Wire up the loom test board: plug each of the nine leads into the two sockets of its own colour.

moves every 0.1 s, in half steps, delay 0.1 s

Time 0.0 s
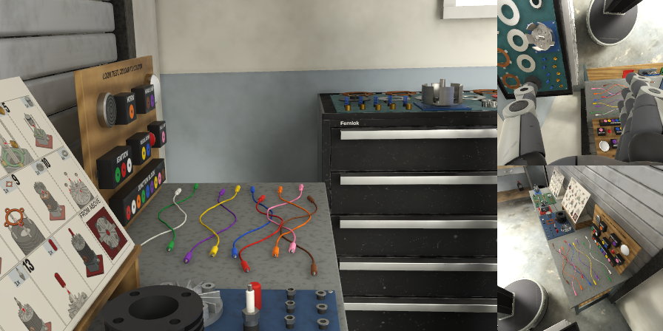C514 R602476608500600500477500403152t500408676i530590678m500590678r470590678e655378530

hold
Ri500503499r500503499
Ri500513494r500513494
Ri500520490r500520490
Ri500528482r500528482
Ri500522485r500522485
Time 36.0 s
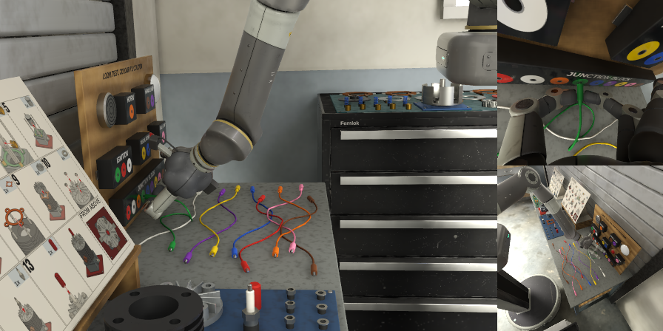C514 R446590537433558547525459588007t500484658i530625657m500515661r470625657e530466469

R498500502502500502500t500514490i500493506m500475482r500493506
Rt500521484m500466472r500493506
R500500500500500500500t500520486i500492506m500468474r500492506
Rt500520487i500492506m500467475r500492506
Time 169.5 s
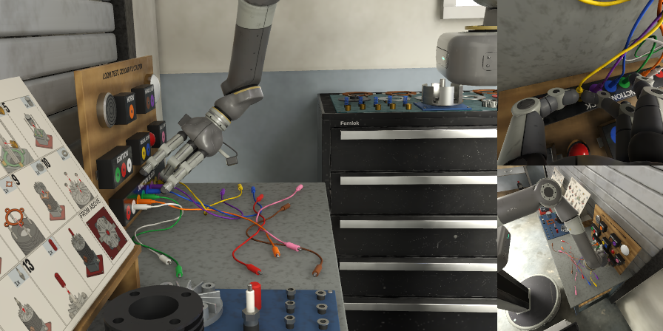C514 R448587565433570476499467406002t500486659i530595676m500511661r470594676e520463523

Rt500498500m500502500
Rt500496500m500504500
Rt500495500m500505500
Rt500495500i500514493m500506500r500507496
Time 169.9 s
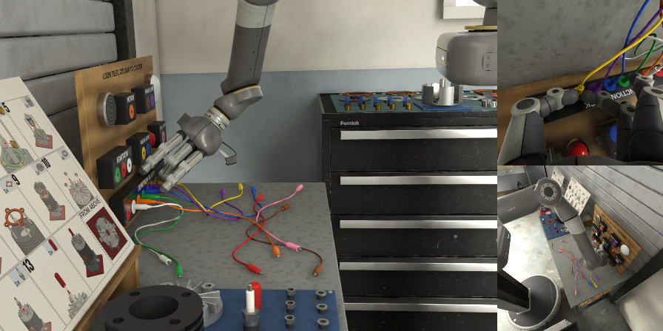C514 R448586564432569476500467406007t500483659i530595676m500514661r470594676e520463523

Rt500497499i500520489m500504499r500517491
Ri500522486r500524486
Ri500516489r500532478
R500500498498500502500i500512491r500526479
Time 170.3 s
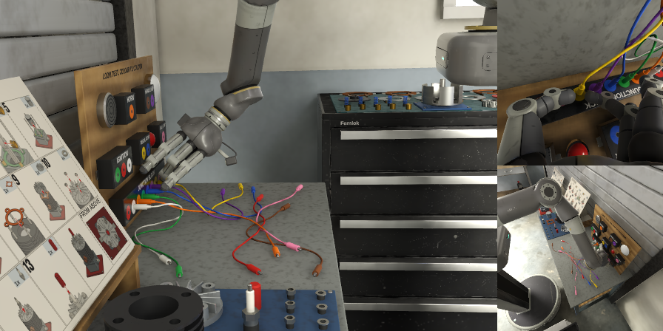C514 R448587564432570476500467406015t500480658i530614665m500518660r470608669e520463522

R500504496492498508500r500524478
R502512496488494512500t500505500i500504496m500496500r500507493
R500516498486494512500m500495500r500497502
R496510498488494512500t500505500i500501499m500495500r500493507
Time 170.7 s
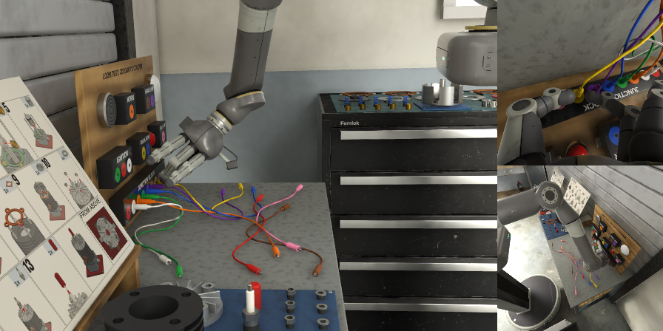C514 R448588563429564470505462408012t500481658i530623659m500517660r470633649e520466530

R498504498t500504500m500495500r500494506
Rt500503498i500503497m500494497r500497503
R498500498t500511492i500499500m500480487r500494505
Rt500519485i500495504m500469476r500493506
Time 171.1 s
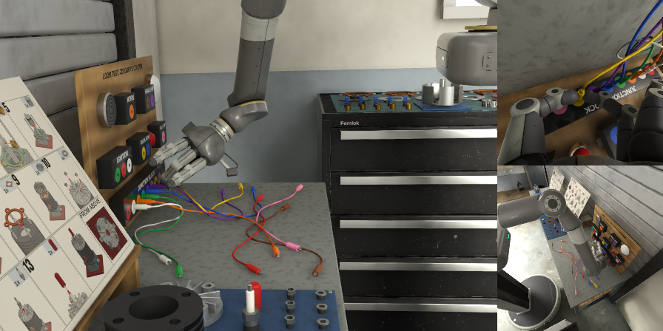C514 R448589563427560466508458409007t500484658i530622660m500514660r470625656e521468533

Rt500522484i500493505m500468475r500493506
Rt500523484i500494504m500468477r500492506
Ri500496503r500492506
R498498498i500499501r500492506
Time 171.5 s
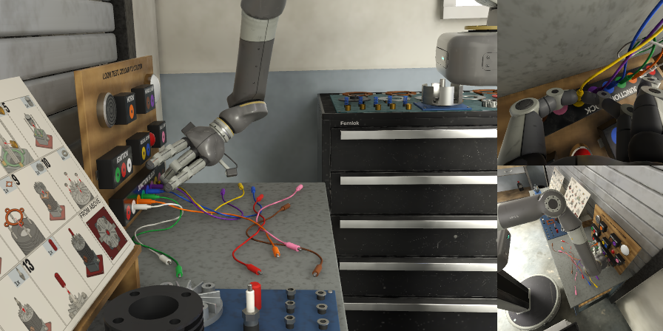C514 R447589563427560466508458409004t500484658i530608670m500511659r470616663e521468533

Rt500518488m500475483r500495503
R496496498t500507496m500490495r500501499
Rt500499500m500501500r500505496
Rt500498500m500502500
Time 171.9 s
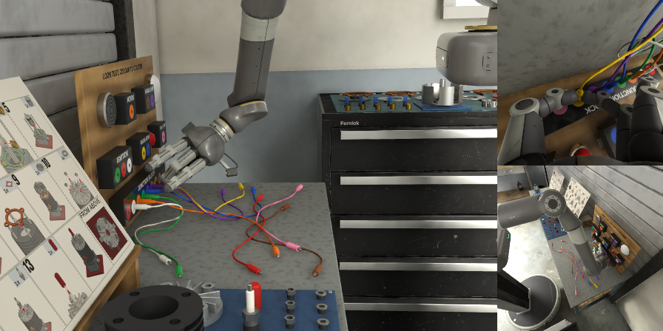C514 R448589563427560466508458409004t500484658i530609670m500511659r470612667e521468533

Rt500496500m500503500
Rt500496500m500503500
Rm500503500
Rm500502500
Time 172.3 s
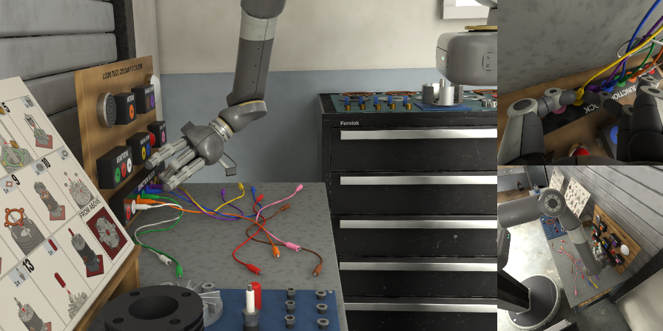C514 R447589563427560466508458409011t500480658i530609670m500515659r470616664e521468532

Ri500506495m500502500r500504497
R504502500500500506500t500501500i500508494r500506496
R506504500500500512500t500506500i500515487m500497501r500508494
R504506500502500512500m500496501
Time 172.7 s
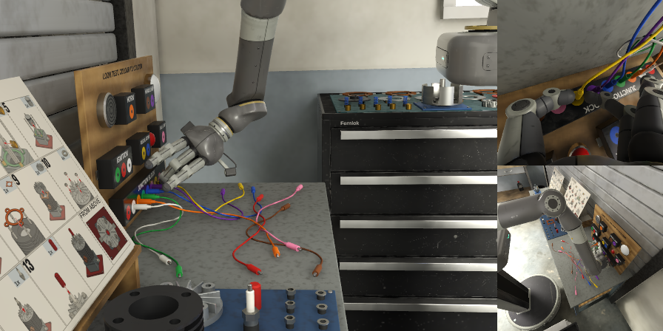C514 R447589563426557466509459409014t500479658i530614666m500517659r470621660e521469534

R500504500502500510500
R498502500t500500499i500504497m500499500
Rt500507495i500499501m500486492r500497502
Rt500516489i500496504m500474481r500493506
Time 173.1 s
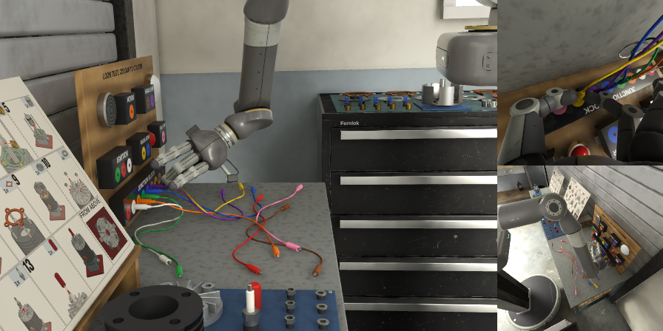C514 R447589563422553467512460409008t500483658i530625656m500515661r470624658e521470535

Rt500522485i500493506m500466473r500492506
Ri500492506m500469475r500492506
Rt500523485i500492506m500468477r500492506
R500498498500500498500i500492506r500492505
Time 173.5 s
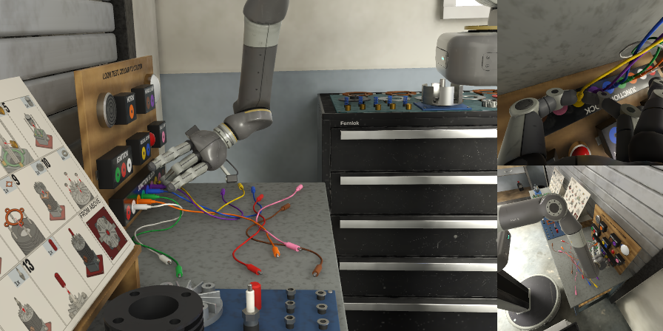C514 R447590563422553467511460409004t500484657i530617663m500511658r470615664e521470535

R500492496498498484500i500492505r500492505e496488474
R498486496496498470500t500522485i500492505m500468476r500492505e497474460
R492488498498500476500i500492505r500492505e498480476
R486492498i500492505r500492505e498496490
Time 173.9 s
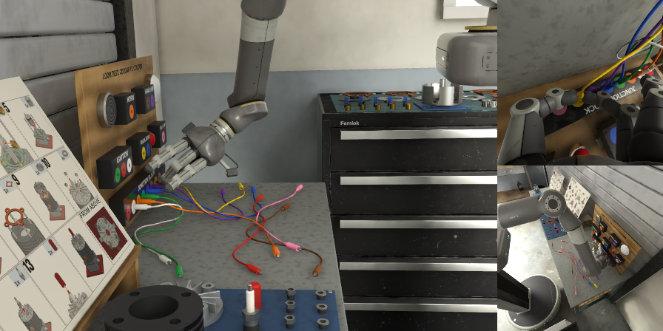C514 R448589563431563465506457410003t500485657i530608669m500512658r470606671e520467531

R482494498i500492505r500491504e498504494
R478494498i500491504r500494503e500500498
R474494498e500500496
R470492498i500495502r500498501
